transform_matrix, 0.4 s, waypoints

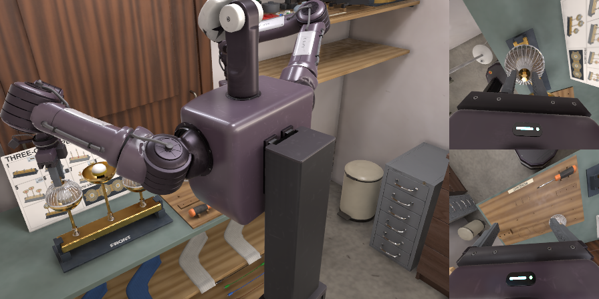R 424 -369 364, -7 -3 -100, 48 88 -6, 110. L 585 282 304, -1 -1 -100, 80 -60 0, 32. Base. Camera -480 588 933, 62 -61 -49, -71 -70 -4
right matrix: -0.876 0.477 -0.067 0.424 0.480 0.877 -0.032 -0.369 0.043 -0.060 -0.997 0.364; gripper: 0.110
left matrix: 0.602 0.798 -0.014 0.585 0.798 -0.602 -0.010 0.282 -0.017 -0.005 -1.000 0.304; gripper: 0.032
base: 0.000 0.000 0.000

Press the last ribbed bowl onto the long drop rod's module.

right matrix: -0.878 0.475 -0.069 0.424 0.477 0.878 -0.031 -0.369 0.046 -0.060 -0.997 0.364
left matrix: 0.602 0.798 -0.013 0.585 0.798 -0.602 -0.010 0.277 -0.016 -0.004 -1.000 0.343; gripper: 0.036
base: 0.000 -0.001 0.000
